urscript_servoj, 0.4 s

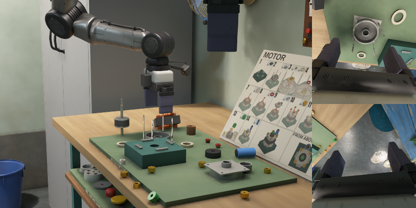R joints 52 61 -60 122 73 -95 55, 419 -300 361, 0 0 -100, 0 -100 0, 94. L joints -21 43 -11 116 34 -83 55, 264 363 118, 0 0 -100, 50 -87 0, 94. Torso joints 590. Base. Camera 400 -1014 418, -10 97 -21, 99 10 0
servoj([0.9026, 1.0702, -1.0515, 2.1291, 1.2686, -1.6582, 0.9641]) # right
rq_move(0) # right
servoj([-0.3692, 0.7524, -0.1983, 2.0289, 0.5914, -1.4422, 0.9686]) # left
rq_move(0) # left
set_torso([0.590])
set_base([0.000, 0.000, 0.0000])

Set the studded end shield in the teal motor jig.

servoj([0.9026, 1.0715, -1.0511, 2.1292, 1.2692, -1.6582, 0.9631]) # right
servoj([-0.3597, 0.7289, -0.2210, 1.9949, 0.5661, -1.4199, 0.9625]) # left
